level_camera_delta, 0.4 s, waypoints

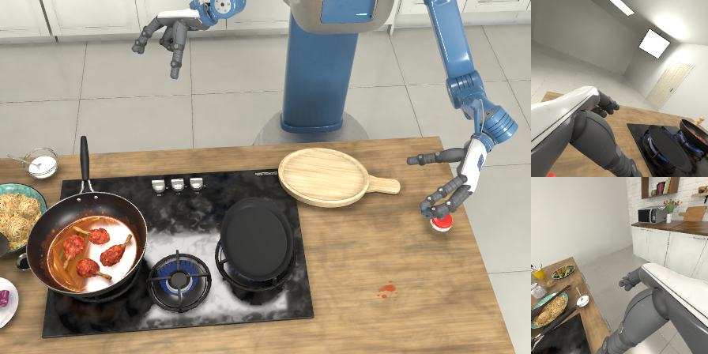R -274 1213 1340, -44 74 -50, -71 5 70, 136, tips 21 -16 175, 33 148 177, 9 149 178, -15 57 102, -30 53 98. L 462 1306 983, -89 45 -9, -6 7 100, 136, tips 21 15 175, 30 -148 177, 6 -149 178, -18 -150 173, -40 -147 146. Camera 1549, 3 80 60, 100 -3 0

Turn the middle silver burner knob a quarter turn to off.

R499501496501497501498t500505501i500492501m500495500r500499492l500503487 L500500500500500500500
